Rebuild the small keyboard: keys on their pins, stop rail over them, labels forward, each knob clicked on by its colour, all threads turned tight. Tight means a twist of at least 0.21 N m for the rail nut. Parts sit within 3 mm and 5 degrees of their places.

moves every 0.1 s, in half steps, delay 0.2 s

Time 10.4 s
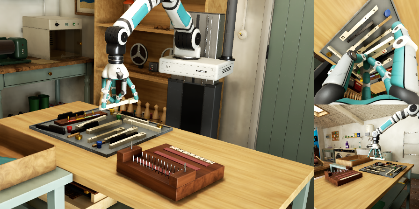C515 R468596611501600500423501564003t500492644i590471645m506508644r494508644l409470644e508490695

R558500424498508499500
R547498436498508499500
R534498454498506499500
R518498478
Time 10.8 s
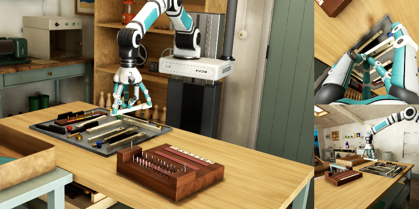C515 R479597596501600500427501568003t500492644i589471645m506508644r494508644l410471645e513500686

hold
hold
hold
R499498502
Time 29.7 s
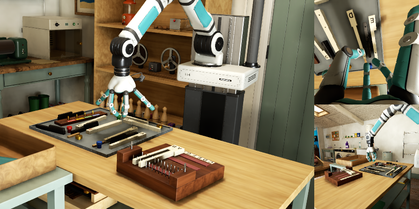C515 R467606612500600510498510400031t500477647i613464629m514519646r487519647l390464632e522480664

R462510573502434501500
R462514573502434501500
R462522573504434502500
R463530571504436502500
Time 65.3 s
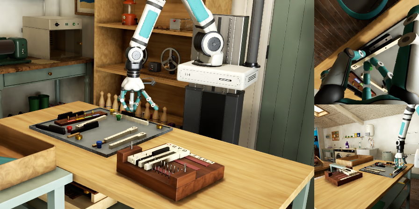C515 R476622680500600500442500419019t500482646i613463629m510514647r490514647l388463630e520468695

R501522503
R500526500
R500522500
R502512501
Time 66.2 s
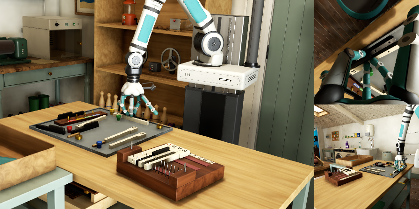C515 R476628680500600500442500419019t500482646i613463629m510514647r490514647l388463630e515472693

R500502500m497496500
Rt500504500m497497500r503496500
Rm497497500r503497500
R502500501t500501500m499500500r501500500
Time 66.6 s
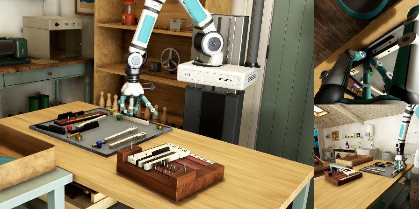C515 R476628680500600500442500419011t500485647i613463629m508510646r492510646l388463630e515472693

R502494501t500512493i498501501m494493494r506493494l501500501
R502488501t500522485i496502504m489485487r511485487l504501503
R502478501t500528478i494502505m485479481r515479481l507502506
R502468501i494502505l506502505
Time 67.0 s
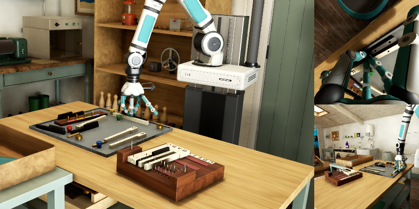C515 R476627680500600500442500419008t500486646i611464631m507509646r493509646l388463630e516471694

R501454498500502500500t500526480i494502505m486480483r514480483l506502505
R503442490500504500500i494502505l506502505
R509434464500512500500t500525481i494502504l506502504
R516436436500522500500i494502504l506502504
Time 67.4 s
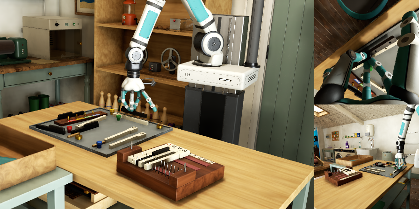C515 R476617679499600500440500420006t500488645i604466637m506509645r494509645l396466637e524466696

R520448418500528500500i495501503l503501502
R522462410501532498500i494502504l505502503
R523472404499534497500
R522480401498534499500
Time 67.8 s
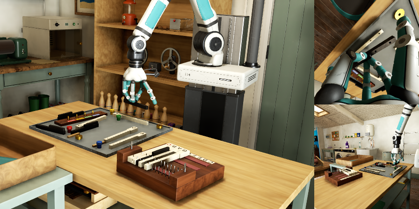C515 R480607665499600501428500431006t500488645i598468640m506509645r494509645l401468640e534462693

R524484402498534499500r513480483l503501502
R524488402498534499500
R524490402498534499500
R524492402498534499500
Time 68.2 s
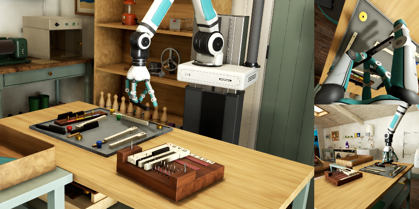C515 R485602643500600501412500452006t500488645i594470643m506509645r494509645l406469643e536463686

R522494401498536499500
R522496401498536499500
R524498402500534500500m487479483l499500499
R524498402500534500500
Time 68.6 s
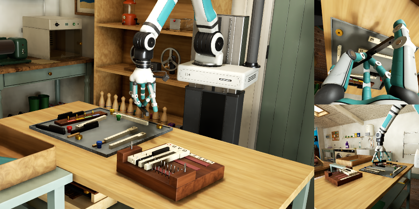C515 R490601621500600501403500477006t500488645i594470643m506509645r494509645l407470644e536467675

R524498402498534499500
R524498402498534499500m487479482l502500501
R524500402498534499500
R524500402498534499500
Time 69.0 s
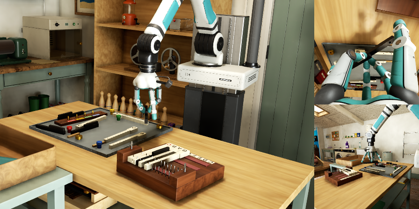C515 R495601599501600501400501503006t500488645i594470643m506508645r494509645l406470643e536474664

R524500402498536499500
R524502402498536499500
R523504404497534501500
R523504404497534501500
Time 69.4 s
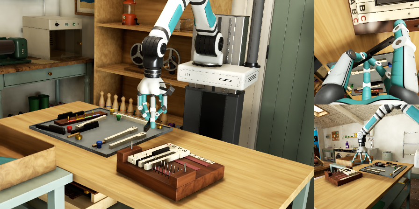C515 R501601577501600501405501530006t500488645i594470643m506508645r494509645l408470644e536483651

R523504404498534499500
R523508404498534499500
R521514408498532499500
R518520418498528499500
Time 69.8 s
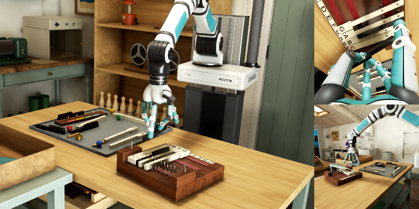C515 R507603552501600501417501556006t500488645i594470644m506508645r494509645l409470644e537497639

R511526445498520499500
R507528472497510501500
R502518492497504501500
hold
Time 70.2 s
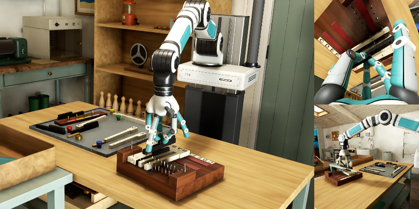C515 R510609539502600500427501568006t500488645i594470643m506508645r494509645l409470644e538512631

hold
hold
hold
hold
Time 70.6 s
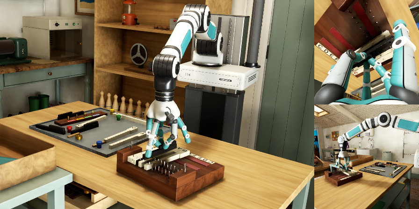C515 R510610538502600500427501569006t500488645i594470643m506508645r494509645l409470644e538513631

R498496504t500525482m487478482r513479483
R497496505
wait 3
R499500502499502502500
R500502504500504504500
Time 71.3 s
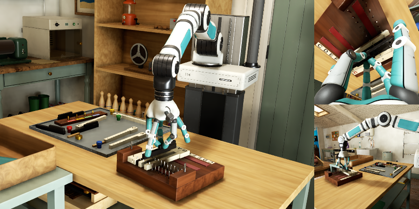C515 R510610539502600500427501569006t500488645i594470643m506508645r494508645l409470644e538513631

R502504505
R501506503
R499508502500502500500
R499508502
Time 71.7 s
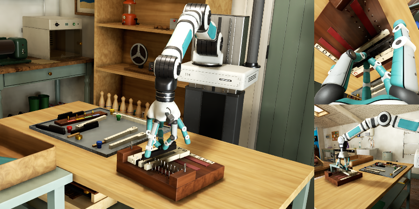C515 R510612539500600500429500570006t500488645i594470643m506508645r494508645l409470644e538513630

R499508502
R499508502
R498510504
R498510504
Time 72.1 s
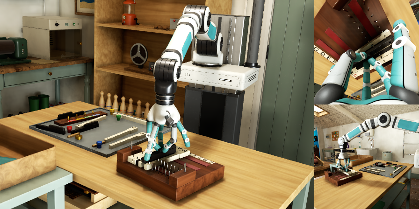C515 R510614539500600500429500571006t500488645i594470643m506508645r494508645l409470644e538514630

R498506504
R499502502
hold
hold
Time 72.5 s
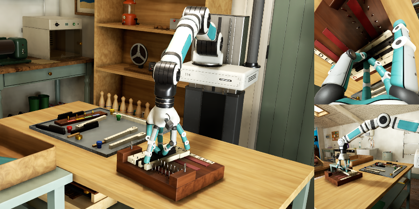C515 R510616539500600500429500571006t500488645i594470644m506508645r494508645l409470644e538515630

hold
Rt500514492m493488492r506489492
R498500504t500501500m500499500r500499500
Rt500499500m500501500r500501500
Rm500501500r500501500
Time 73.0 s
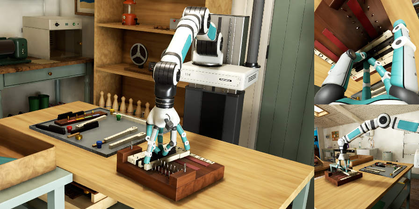C515 R509616539500600500429500571008t500486647i594470643m507509646r493509646l409470644e538515630

R501492503t500500499m500500499r500500499
R501488503t500500499m501500499r500500499
R501480503t500499499m501501499r499501499
R499474506t500499499
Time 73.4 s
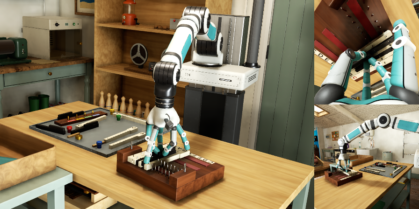C515 R510615539500600500429500571011t500484646i594470643m507510646r493510646l409470644e538515630

R496460513500496500500
R492452530500490500500i503499498m501502500r499502500l496499498
R486458560500478500500t500500501i510497493m502503501r498503501l488496493
R479470588500468500500t500499501i511496493l484495489
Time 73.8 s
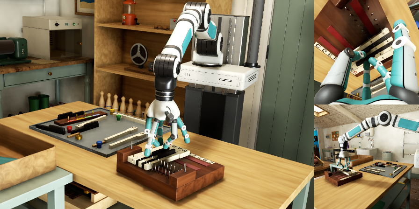C515 R509608541499600500427500568013t500484645i594470643m508511645r492511645l408470644e538508633

R476480602500464500500i511496492l487496490
R476486607500462500500i510496492r499501501l492498493
R477490605501462498500i508497493m501501501r499501501l494498495
R476492604501462498500
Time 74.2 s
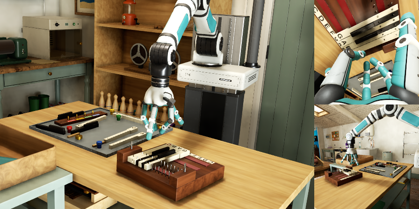C515 R504603562499600499411500546018t500483646i607465634m510513646r490514646l396466636e537489645

R476494604502462501500l496499496
R476494604502462501500l496499496
R476496604503462499500l496499496
R475496606503462499500i501500499
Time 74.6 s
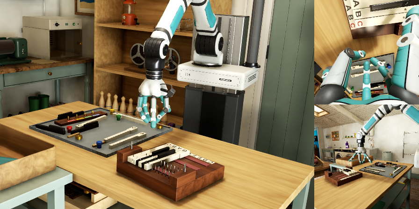C515 R499602585500600499402500519019t500483646i612463630m511514647r490514646l391465633e536478658

R476498604500462500500
R477498605500462500500
R477500605502462501500i502499498
R476500604502462501500
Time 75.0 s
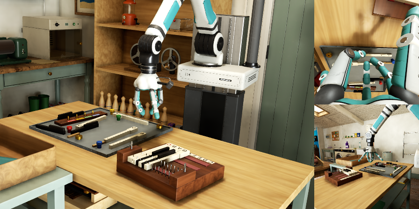C515 R493602610500600499401500486019t500483646i611464631m511514647r490514646l388463629e536470670

R476502604502462501500
R476504604502462501500i501500499
R476508604502462501500
R476512602502462501500
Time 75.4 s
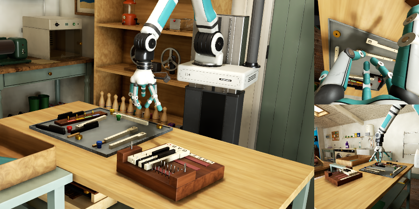C515 R488603633500600499409500458019t500483646i612463630m511514647r490514646l388463629e536465681

R476516602502462501500
R476520602500464500500
R480528599500464500500i502499498
R480538595502464501500
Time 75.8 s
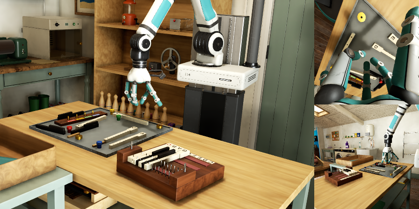C515 R483606652500600499422499437019t500483646i611464631m511514647r490514646l388463629e534463689

R483552581502470501500
R485564562502478501500i501500499
R492562539502486501500
R497548516
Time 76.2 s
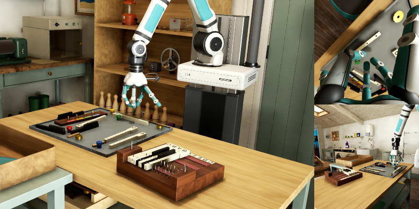C515 R479619671500600499439500421019t500483646i612463630m511514647r490514646l388463629e525466692

R501524503
R502506501
Ri502499498
hold
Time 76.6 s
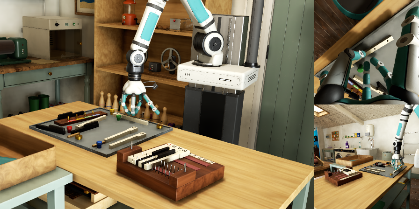C515 R479624672500600500440500420019t500483646i611464631m511514647r490514646l388463629e519470690

hold
Ri501500499
R503500499
hold
hold
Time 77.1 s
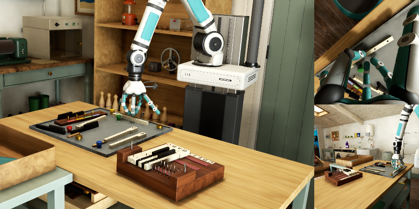C515 R479624672500600500440500420019t500483646i612464630m511514647r490514646l388463629e519470690

Ri502499498
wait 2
R500512500i501500499
R498524499
R500526500
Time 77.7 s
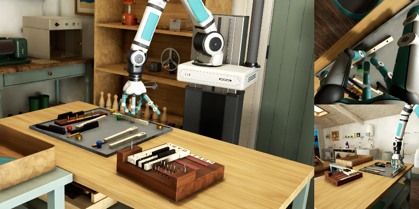C515 R479625672500600500440500420019t500483646i613463629m511514647r490514646l388463629e518471689

R500522500
hold
R502502501
hold
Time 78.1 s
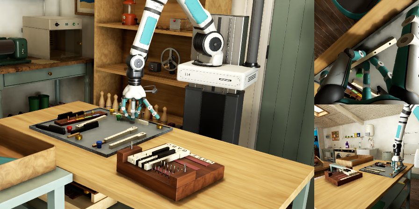C515 R479630671500600500440500420019t500483646i611464631m511514647r490514646l388463629e514473688

hold
R499502502t500501500m499499500r501499500
Rt500504500m497496500r503496500
hold
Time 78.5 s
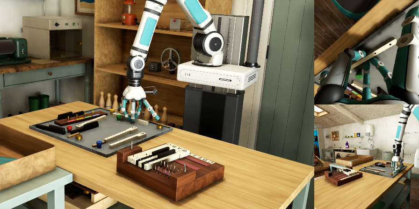C515 R479630671500600500440500420019t500483646i611464631m511514647r490514647l388463629e514474688

R502500501t500504501m496496500r503496500
Rt500499500m499499499
R502498501t500510494i500500499m494491494r506492494l502501502
R502492501t500521485i498501502m489484487r511484487l505502504
R501486503t500529478i495502504m485479482r514479481l506502505
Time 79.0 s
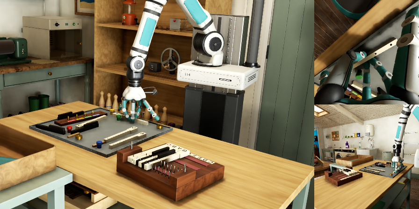C515 R479631671500600500440500420012t500485647i611464631m508511647r492511647l388463629e514474687

R499478502i494502505m486480483r513480483l506502505
R502468501t500527480i494502505m487480484l506502505
R504454497i494502505l506502505
R504442491500504500500l506502504
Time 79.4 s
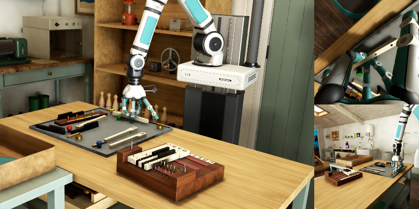C515 R479626671500600500440500420007t500487645i605466637m506509645r494509645l395466635e518471689

R511436465500512500500m488480484l506502504
R517436439500520500500l507502504
R522446419501528498500l507502504
R526462410501532498500r512480484l507502504
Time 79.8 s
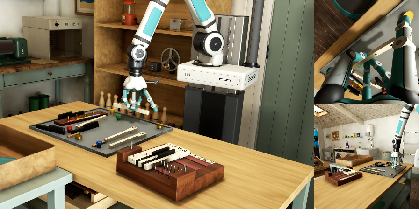C515 R481613664499600500434500425007t500487645i600468640m506509645r494509645l402468640e529465691

R526474406500532500500l506502503
R527478404500534500500l505502503
R527484404498534499500
R525488403498534499500
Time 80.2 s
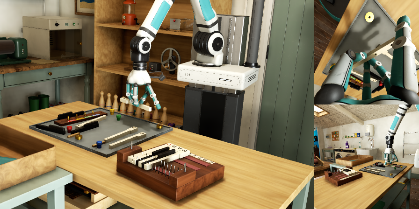C515 R486607646500600501419500441007t500487645i600468640m506509645r494509645l408470644e535464685

R525490403498534499500
R528492402498534499500m489480485r511479484
R527494404498534499500
R527496404498534499500
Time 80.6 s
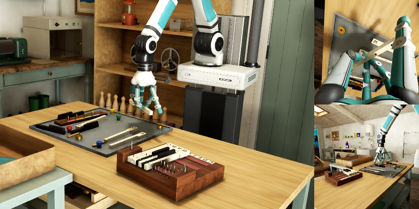C515 R493604621500600501405500467007t500487645i600468640m506509645r494509645l411471645e536467675

R527496404498534499500
R525498403500536500500
R525498403500536500500
R527500404498534499500m490479485
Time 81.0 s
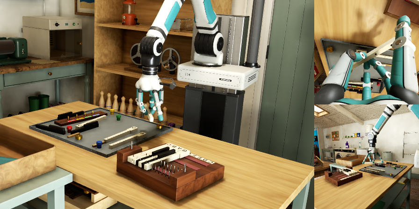C515 R498604599500600502400500494007t500487645i600468640m506509645r494509645l411471645e536473664

R527500404498534499500
R527500404498534499500
R527500404498534499500
R525502403498534499500
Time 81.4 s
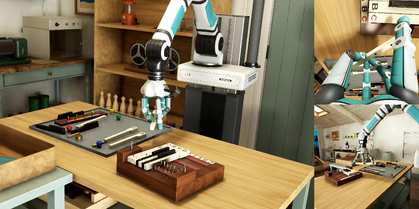C515 R505604577501600501402501520007t500487645i600468640m506509645r494509645l411471645e537482652

R525502403498534499500
R526504406497534501500t500527479r510479483
R526506406497534501500
R524508407498534499500
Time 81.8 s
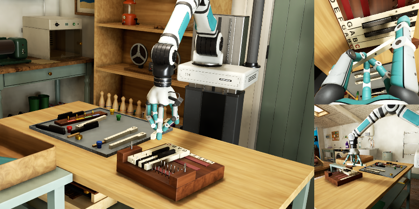C515 R510605558502600501409501542007t500487645i600468640m506509645r494509645l411471645e539494640

R523514413500530500500
R520516423500526500500
R516522445498520499500
R506528470496512500500m491479485r509478484
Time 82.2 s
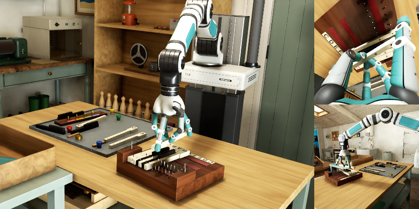C515 R515608538501600502422500563007t500487645i600468640m506509645r494509645l411471645e541515629

R502520487
R501506498
hold
R501498503500500500500
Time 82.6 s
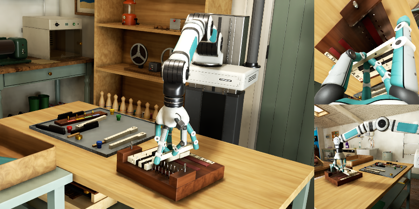C515 R517613531502600500427501568007t500487645i600468640m506509645r494509645l411471645e541522627

hold
R498498504
hold
hold
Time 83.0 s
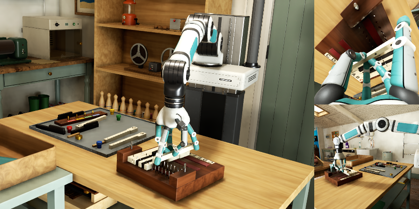C515 R517613531502600500427501568007t500487645i600468640m506509645r494509645l411471645e541522626

Rm492478485
R497496505
hold
hold
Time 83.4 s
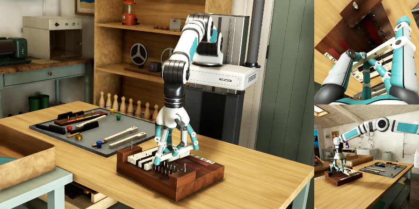C515 R517613531502600500427501568007t500487645i600468640m507509645r494509645l411471645e541522627

hold
R501498503500502500500
R501502503501506503500
R501506503501506503500
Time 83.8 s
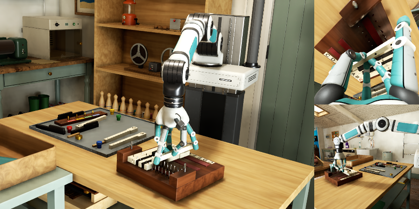C515 R517613531502600500428501569007t500487645i600468640m507509645r494509645l411471645e541522627

R501508503502504501500m493478485r508478484
R498508504
R498508504
R499506502
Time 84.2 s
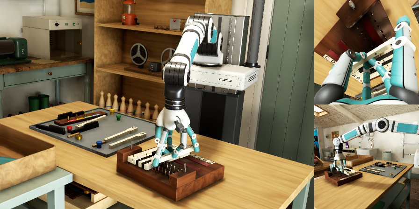C515 R517615531500600502430499571007t500487645i600468640m507509645r494509645l411471645e541524626

R501506503
R500508504
R500508504498498499500
R498506504
